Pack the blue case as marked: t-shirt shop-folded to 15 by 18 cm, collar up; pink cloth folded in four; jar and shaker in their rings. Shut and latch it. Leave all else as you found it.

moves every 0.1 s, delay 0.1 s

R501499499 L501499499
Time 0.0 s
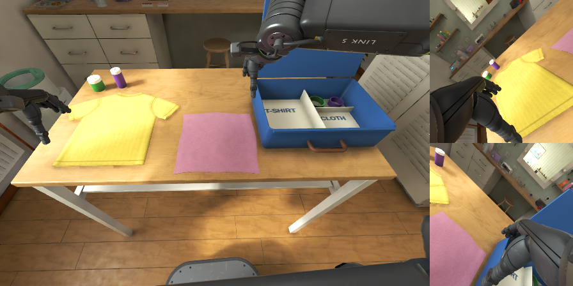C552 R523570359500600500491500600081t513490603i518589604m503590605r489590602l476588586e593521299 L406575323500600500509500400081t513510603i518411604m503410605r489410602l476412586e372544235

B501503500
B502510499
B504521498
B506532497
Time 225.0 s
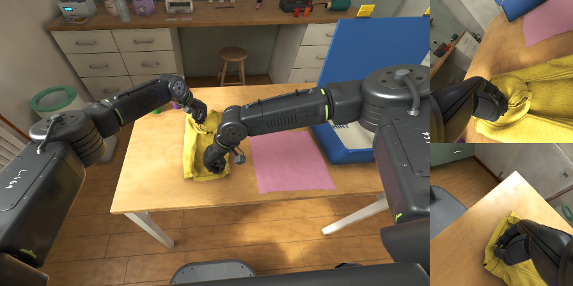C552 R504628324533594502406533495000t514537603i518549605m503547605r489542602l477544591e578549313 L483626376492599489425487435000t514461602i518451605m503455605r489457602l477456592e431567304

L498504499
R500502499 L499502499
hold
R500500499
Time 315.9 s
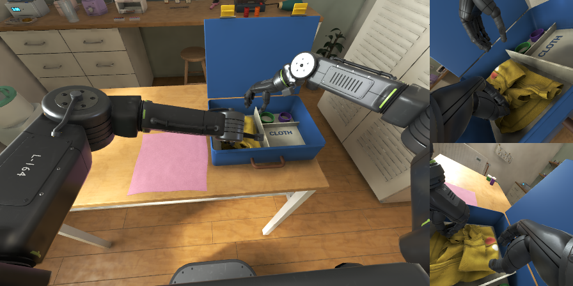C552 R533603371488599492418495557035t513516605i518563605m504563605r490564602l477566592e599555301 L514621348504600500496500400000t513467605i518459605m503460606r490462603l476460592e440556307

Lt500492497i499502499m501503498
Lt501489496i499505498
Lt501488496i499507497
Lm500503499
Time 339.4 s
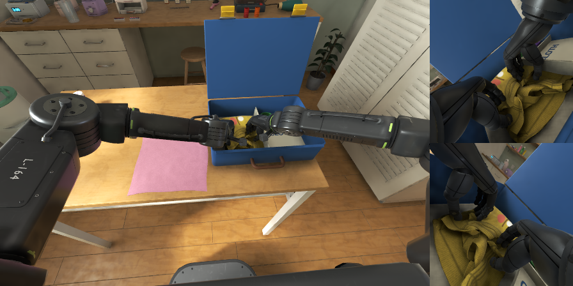C552 R534627361489599506455490589027t513519604i518559606m503560605r490559602l477561592e606560294 L513625355516598511481514403027t512480604i518441606m503441605r490440602l477439592e433559306

Rt500504499i500496499r500494500l500493500 L499503499t501497500i500503500m500501500r500507500l500506500
Rt501509498i500494498m500498499r500494500 Lt501492499i500505499m500502500l500506500
R499500499t501508498i500494499m500498499r500495500 Lt501491498i500506498m500502499r500505500l500505500
Li500505499m500503500r500503500l500503500
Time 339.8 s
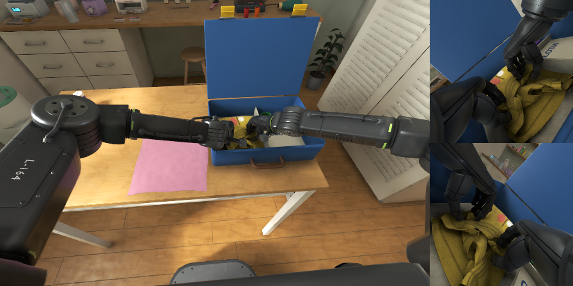C552 R535628361489599506455490589018t513525603i518554604m504558605r489554602l477555592e606560294 L513626355516598511481514403019t513475604i518445605m503443605r490446603l477444592e433560306

Rt500503500r500498500l500498500 Lt500496499r500502500l500502500
Ri500499500m500499500r500498500 Lt499505502i500498501m500501501r500498500l500498500
R499499498t500502500i500498500m500498500r500498500l499498500 Lt499504502i500498501r500501500l500501500
Rm500498500r500498500 Lt500498500i500502500m500502500r500503500l500503500
Rt500502499i500498499m500498500r500497500l500498500 Lt500501501i500499501m500501500r500498500l500498500
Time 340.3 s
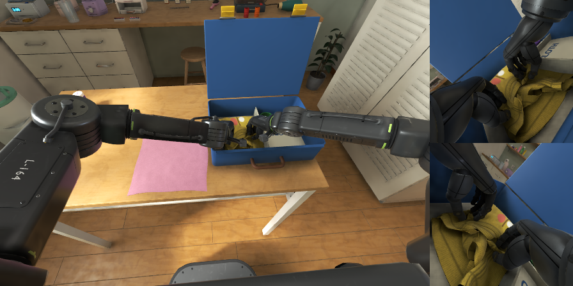C552 R535628361489599506455490589011t514530603i518551604m504556604r489552602l477553592e606560294 L513626355516598511481514403016t513474604i518447605m503445606r490447603l477446592e433560306

Rt500502499m500498500 Li500499500
Rt499501500i500499500 L499500498t500499500i500501500m500501500r500502500l500501499
Rt499497501i500501501 Lt500499500i500501500m500502500r500501500l500500499
Rm500500501l500499500 Lt500497500m500501500r500504500l500504500
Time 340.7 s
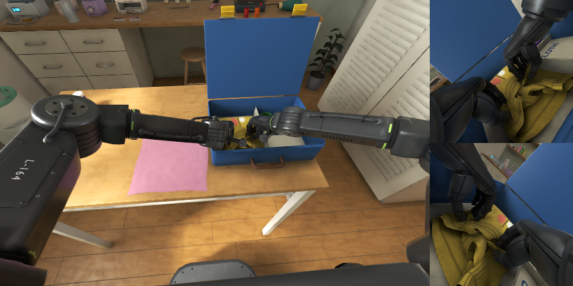C552 R535628361489599506455490589007t514532602i518549604m504554604r489549602l477551592e606560294 L513626355516598511481514403015t513474605i518447605m503446605r490447603l477445592e433560306

Rt500498501r500499500 Lt500494498i500503499m500502499r500504499l500504500
R500499498l500499500 Lt501490497i500505499m500503499l500505500
Ri500499500m500499500l500499500 Lr500503500
Rt500501500r500498500
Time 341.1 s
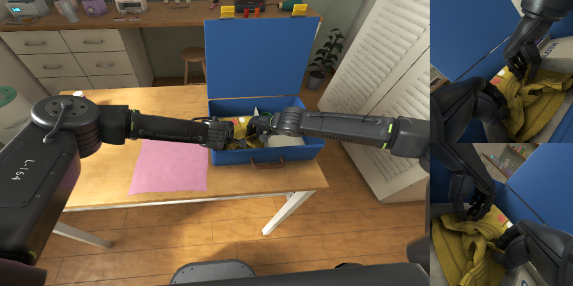C552 R535628361489599506455490589011t513529603i518550605m504554605r489549602l477550592e606560294 L513627355516598511481514403006t513468603i518450605m503448605r490452602l476450592e433560306

Rl500499500
Rt500501500i500499500l499498500 Li500502499m500501500r500501500l501501500
Rt500502500m500499500
Rt500503500i500498500 Lt500498500
Rt500504499i500498499m500498499r500499500
R500500499t500505499i500497499m500497499r500498500l500498499 L500499498m500501500
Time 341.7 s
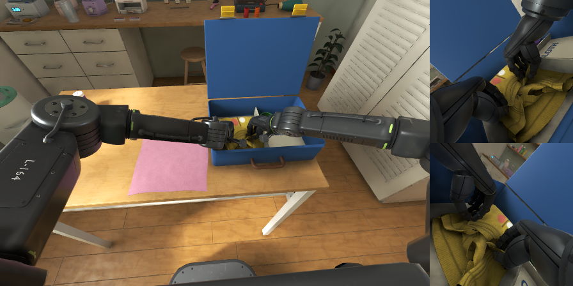C552 R535628360489599506455490589007t513531603i518548605m504553605r489547602l477549592e606560294 L513627355516598511481514403001t514464602i518452604m503450605r490454602l477452592e433560306

Ri500497499 Lt500497499m500502499r500501500l500501500
hold
Rt500503499m500499500l499498500 Li500503499
Rm500499500r500498499 L499499499m500501500
R500498498i499497500 L499498499
R500496498m500499500e499495502 L498496499
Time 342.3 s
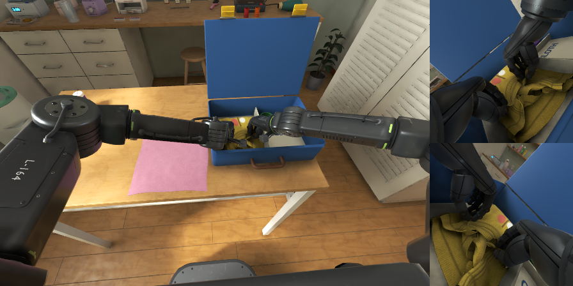C552 R535628361489599506455490589002t513534603i518547604m504550604r489546603l477548592e606560294 L513627355516598511481514403000t514464602i518452604m503451604r490455602l477453592e433560306

R499493497t500503499m500499500r500499500 L497494499
R499490497t501504499i500496499m500498500r500499500l499498500 L496492498
R498488496 L496490498
R498488496t501503499i500497499r500499500 L495489498
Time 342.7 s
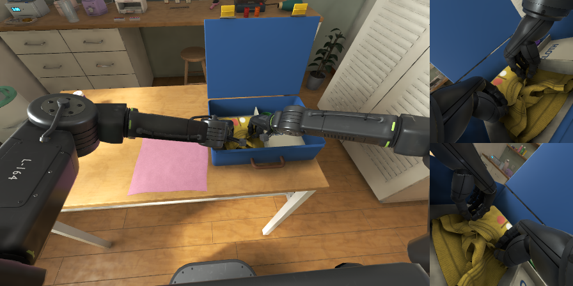C552 R535626360489599506455490589001t513534603i517546605m504549604r489544602l477546592e607558294 L513625355516598511481514403000t514464603i518452604m503451605r490455602l477453592e432559306

R498487496500500501500t500501500i500498499r500498500l500499500 L495489498
R498487496501500502500l500499500 L495489498501500501500
R498488495501500503500 L496489497502499502500
R498488495502500504500 L497489497503499502500e501490501
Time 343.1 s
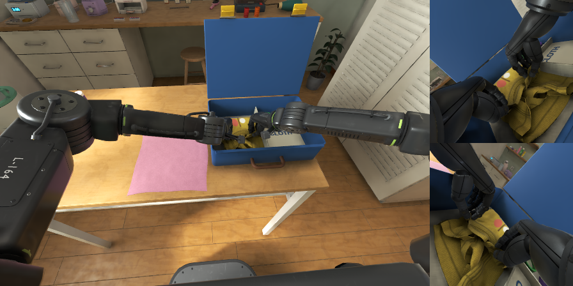C552 R534622359488599506455489589001t513533603i517546605m504548605r489543602l477545592e608557293 L511621354516598511481514403000t514464603i518452604m503451605r490455602l477453592e431557305

R499488495502499504500 L497489497503498502500e502492501
R499489495502499504500 L497490497502499502500e502491501
R499491495502499503500 L497492497502499502500e499493500
R498493496502500503500 L497494497e500497500
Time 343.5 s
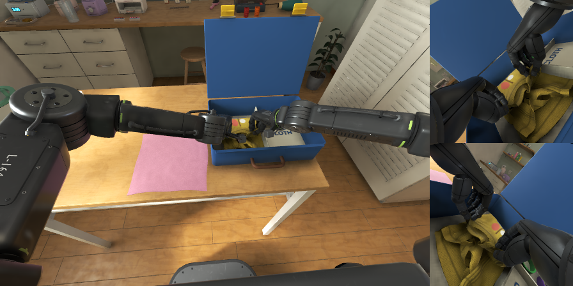C552 R534618358484598508455485588001t513533604i517546605m504548605r489543602l477544592e610556291 L510618354514598514482517403000t514464602i518452604m503451605r490455602l477453592e430553306

R499495497 L498496498501499501500
hold
hold
L499499499
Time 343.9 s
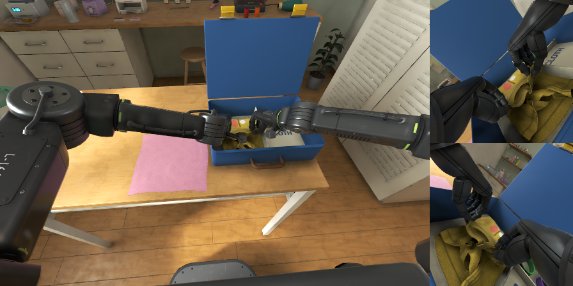C552 R534617357481598510456483588001t513533604i517546605m504548605r489543602l477544592e611556290 L510617353512598516483518403000t514464602i518452604m503451605r490455602l477453592e430553306

hold
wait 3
R499499498 L499499498
R499498497499500500500 L499498497500500501500
R498497495498500500500 L498496495499500501500
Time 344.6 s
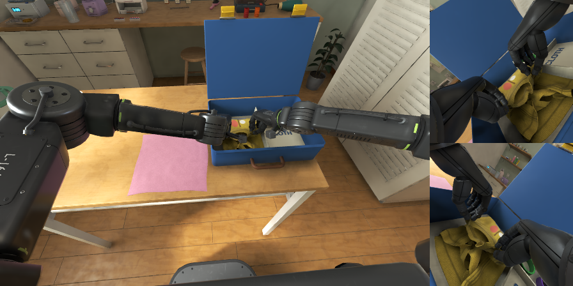C552 R534617357481598510456482588001t513533604i517546605m504548605r489543602l477544592e611556290 L510617353512598516483517403000t514464602i518452604m503451605r490455602l477453592e430553306

R498496493 L498495494499499502500
R498496491498499500500 L497496493498499502500
R498496491498499501500 L498497493498498503500
R499497491497499501500 L498498493498499503500
